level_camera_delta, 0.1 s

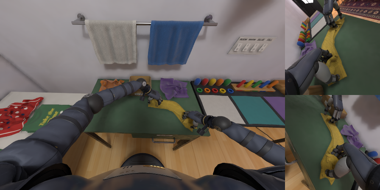R 316 637 257, 0 100 0, -46 0 89, 56, tips 15 11 124, 21 83 125, 4 82 125, -13 82 122, -27 85 109. L 93 637 415, 0 100 0, -99 0 10, 56, tips 15 -11 124, 21 -83 125, 4 -82 125, -13 -83 121, -27 -84 109. Base. Head 0 52. Camera 1457, 0 79 62, 100 0 0

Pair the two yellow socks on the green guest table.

R500500498500500500501t500500500i500501500m500500500r500500500l499500500 L499500500500500500499t500500500i500500500m500500500r500500500l500500500 B500500500 E501500
